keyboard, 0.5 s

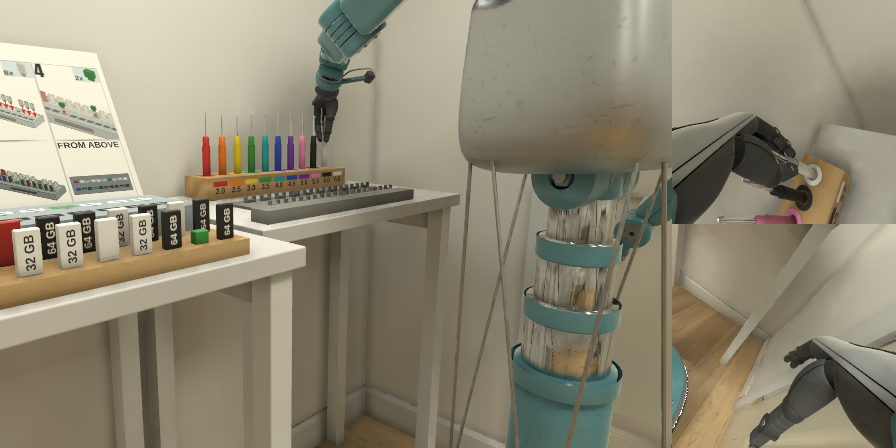R 533 392 1109, 0 100 1, -61 -1 79, 96, tips 15 -12 123, 21 106 124, 4 106 125. L -28 38 1341, -1 100 2, 36 3 -93, 5, tips 16 -37 124, 24 -58 125, 7 -57 125. Base. Camera 962, 0 19 98, 100 -2 0

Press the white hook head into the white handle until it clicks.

L> d2 r54 s3 z13 thumb 0 11 1 index 0 -9 1 middle 0 -9 1
